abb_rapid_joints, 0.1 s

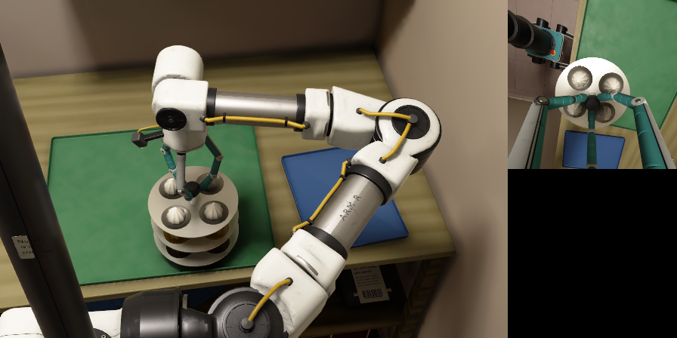R joints 108 47 -88 130 105 -94 97, 458 -127 183, -1 0 -100, 97 -24 -1, 25, tips 0 -18 198, 16 8 199, -18 9 199. Torso joints 293. Base. Camera -328 -182 1164, 64 -6 -76, -8 -100 1
MoveAbsJ [108.2,47.4,-88.0,130.4,105.0,-93.5,97.4], vmax, fine, tool0;
g_MoveTo 24.6;
Set_thumb [0.0,-17.9,198.0];
Set_index [15.7,8.4,198.6];
Set_middle [-18.4,8.8,199.2];
Set_torso [293.1];
Set_base [0.0,0.0,0.0];

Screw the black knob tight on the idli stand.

MoveAbsJ [110.9,47.6,-90.4,130.7,105.5,-91.7,134.3], vmax, fine, tool0;
g_MoveTo 10.0;
Set_thumb [0.0,-4.8,194.2];
Set_index [-3.3,1.3,191.6];
Set_middle [2.6,-1.3,191.2];
Set_torso [291.3];
Set_base [0.1,-0.2,0.0];
